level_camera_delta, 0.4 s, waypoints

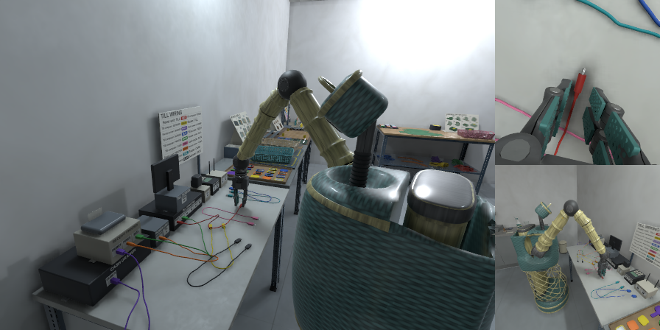R -24 633 1282, 0 100 1, 97 0 -24, 28. Base. Camera 1474, 1 31 95, 100 -2 0

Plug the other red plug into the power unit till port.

R500525502499499500500 B500500500
